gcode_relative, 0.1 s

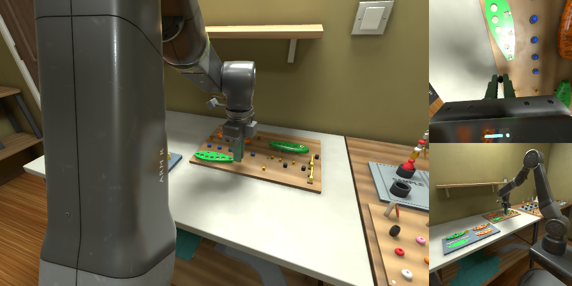R 551 13 66, 1 -1 -100, 99 -14 1, 11. Base. Camera 67 -121 421, 78 34 -53, 38 -93 -3

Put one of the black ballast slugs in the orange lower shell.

G91 G1 X-11.7 Y28.3 Z0.9 A0.3 B-0.4 C-0.4 S7.7
